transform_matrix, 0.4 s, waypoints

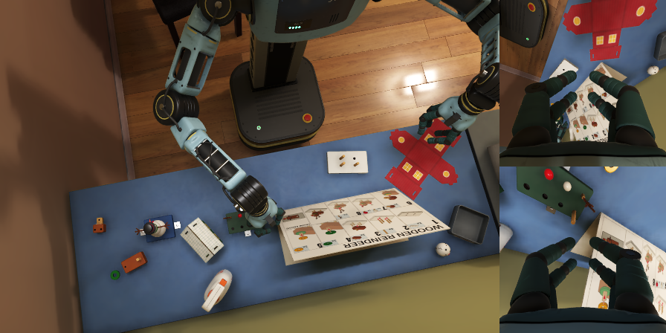R 595 -208 855, 31 19 -93, -51 86 1, 19, tips 18 -18 131, 19 17 131, -19 17 131, -19 -17 131. L 450 266 968, 16 -22 -96, 86 51 3, 17, tips 18 17 131, 19 -16 131, -19 -17 131, -19 16 131. Base. Camera 607 -270 1869, -18 4 -98, 20 98 0
right matrix: -0.804 -0.506 0.311 0.595 -0.468 0.862 0.194 -0.208 -0.366 0.010 -0.931 0.855; gripper: 0.019; thumb: 0.018 -0.018 0.131; index: 0.019 0.017 0.131; middle: -0.019 0.017 0.131; ring: -0.019 -0.017 0.131
left matrix: -0.489 0.857 0.162 0.450 0.828 0.515 -0.221 0.266 -0.272 0.026 -0.962 0.968; gripper: 0.017; thumb: 0.018 0.017 0.131; index: 0.019 -0.016 0.131; middle: -0.019 -0.017 0.131; ring: -0.019 0.016 0.131
base: 0.000 0.000 0.000

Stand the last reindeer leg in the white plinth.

right matrix: -0.810 -0.491 0.319 0.607 -0.458 0.871 0.178 -0.223 -0.366 -0.002 -0.931 0.820
left matrix: -0.498 0.851 0.168 0.450 0.821 0.525 -0.224 0.267 -0.278 0.027 -0.960 0.968; ring: -0.019 0.017 0.131
